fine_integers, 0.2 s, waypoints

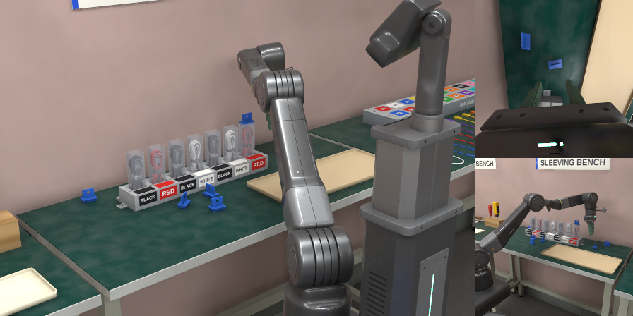R 644 -425 108, -2 -13 -99, -98 -17 5, 48. Base. Camera -789 907 739, 73 -59 -35, -63 -77 -1
64371,-42451,10796,23205,-19394,1004,4816,0,0,0

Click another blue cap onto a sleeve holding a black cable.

64065,-45332,7786,24634,-19175,280,4816,-1,0,-1
